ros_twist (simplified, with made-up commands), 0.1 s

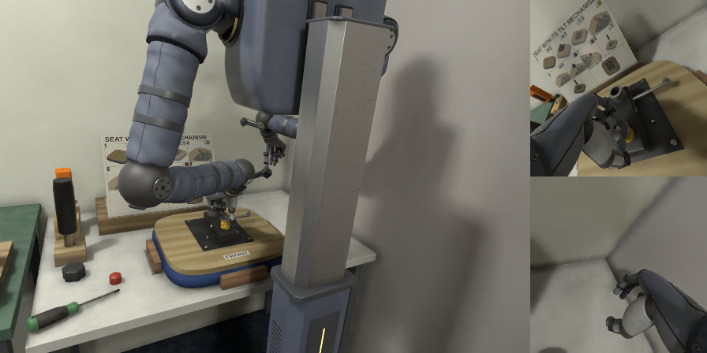R 531 -244 221, 0 0 -100, 57 -82 0, 41, tips 15 19 124, 24 75 125, 6 75 125, -10 40 66, -22 39 59. L 281 47 134, 5 -5 -100, -99 -16 -4, 21, tips 15 -19 107, 18 -66 109, 6 -45 65, -10 -42 57, -22 -41 52. Base. Camera -580 408 589, 82 -47 -31, -47 -88 8

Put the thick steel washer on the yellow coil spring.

right_twist: {linear: {x: 0.000, y: 0.000, z: 0.000}, angular: {x: 0.00, y: 0.00, z: 0.00}}
right_gripper: {position: 0.040}
right_thumb: {thumb_x: 0.000, thumb_y: 0.000, thumb_z: 0.000}
right_index: {index_x: 0.000, index_y: 0.000, index_z: 0.000}
right_middle: {middle_x: 0.000, middle_y: 0.000, middle_z: 0.000}
right_ring: {ring_x: 0.000, ring_y: 0.000, ring_z: 0.000}
right_little: {little_x: 0.000, little_y: 0.000, little_z: 0.000}
left_twist: {linear: {x: 0.000, y: 0.000, z: 0.000}, angular: {x: 0.00, y: 0.00, z: 0.00}}
left_gripper: {position: 0.032}
left_thumb: {thumb_x: 0.006, thumb_y: 0.013, thumb_z: 0.005}
left_index: {index_x: -0.009, index_y: -0.044, index_z: -0.002}
left_middle: {middle_x: 0.000, middle_y: 0.005, middle_z: 0.025}
left_ring: {ring_x: 0.003, ring_y: -0.001, ring_z: 0.025}
left_little: {little_x: -0.006, little_y: -0.003, little_z: 0.023}
cmd_vel: {linear: {x: 0.000, y: 0.000}, angular: {z: 0.00}}
